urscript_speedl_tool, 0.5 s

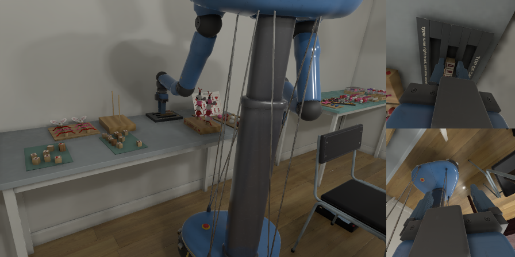R 481 419 1339, 0 100 0, 100 0 8, 94. L -182 466 1606, 0 100 0, -52 0 85, 32. Base. Camera 512, 2 34 94, 100 -6 0

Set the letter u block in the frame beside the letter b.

speedl(in_tool([0.000, 0.000, 0.000, 0.00, 0.00, 0.00]), a=5) # right
rq_move(0) # right
speedl(in_tool([0.162, -0.106, -0.098, -0.04, 0.01, 0.55]), a=5) # left
rq_move(168) # left
set_base([0.000, 0.000, 0.000])
